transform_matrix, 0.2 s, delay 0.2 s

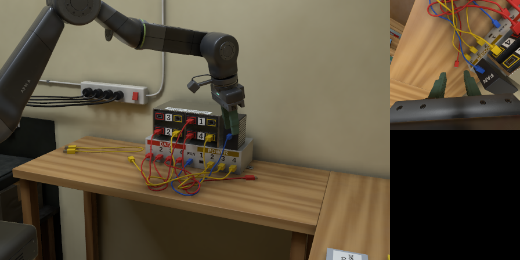R 474 -547 171, 22 -15 -97, 84 54 10, 35. Camera -706 -683 494, 94 19 -27, 20 -98 2
matrix: -0.501 0.838 0.216 0.474 0.832 0.535 -0.148 -0.547 -0.240 0.105 -0.965 0.171; gripper: 0.035

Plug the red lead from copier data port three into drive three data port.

matrix: -0.123 0.980 0.153 0.484 0.992 0.121 0.024 -0.577 0.005 0.155 -0.988 0.161
